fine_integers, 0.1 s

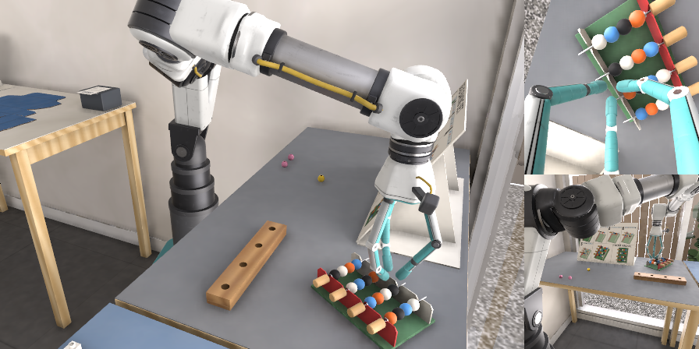R 541 -566 849, 1 0 -100, -96 29 -1, 14, tips 0 -13 200, 12 7 199, -12 7 200. Base. Camera 421 -1143 1283, -15 89 -43, 99 16 0
54057,-56568,84921,-18671,25228,-121,1446,0,-1330,19984,1176,731,19943,-1200,669,19988,0,0,0

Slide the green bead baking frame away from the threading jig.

53959,-56571,88747,-18679,25238,-108,1507,0,-1352,19990,1250,773,19948,-1209,677,19984,1,-4,-2
